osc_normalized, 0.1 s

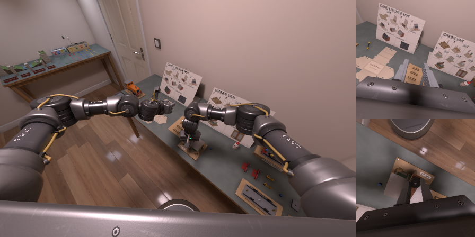R 501 -47 116, 0 0 -100, -3 100 0, 25. L 644 72 330, 78 -37 -50, -42 -91 1, 36. Base. Camera 127 3 806, 64 3 -76, 4 -100 0

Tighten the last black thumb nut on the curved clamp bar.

[0.000, -0.003, -0.001, 0.000, 0.010, 0.004, 0.35, 0.000, 0.000, 0.000, 0.000, 0.000, 0.000, 0.34, 0.000, 0.000, 0.000]
